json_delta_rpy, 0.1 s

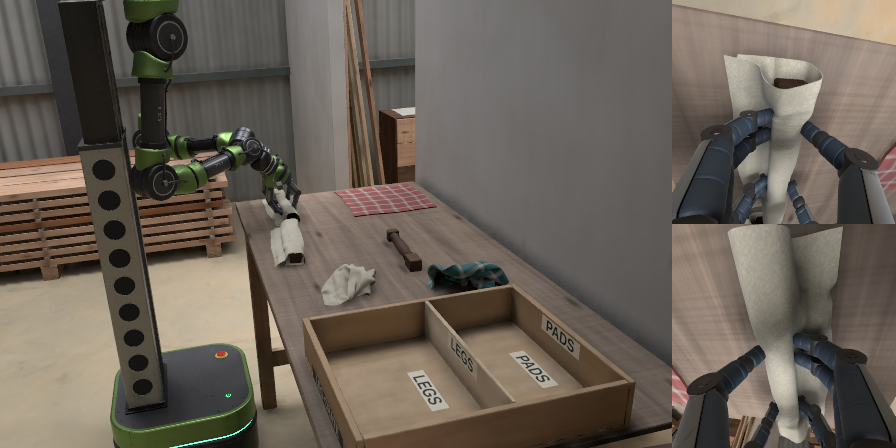R 411 -45 27, 18 10 -98, -98 2 -17, 29, tips 0 -28 145, 12 18 147, -12 18 147. L 414 69 26, 17 -10 -98, 98 2 17, 28, tips 0 26 146, 12 -18 148, -12 -20 147. Base. Camera 104 -1969 685, 23 91 -35, 97 -26 -4

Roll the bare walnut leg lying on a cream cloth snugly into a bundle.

{"right": {"position": {"x": 2.3, "y": -0.6, "z": 0.4}, "rotation": {"roll": 0.3, "pitch": 3.1, "yaw": 0.1}, "grip": 0.11}, "left": {"position": {"x": 2.3, "y": 0.4, "z": 1.5}, "rotation": {"roll": 0.3, "pitch": 2.6, "yaw": 0.0}, "grip": 0.10}}
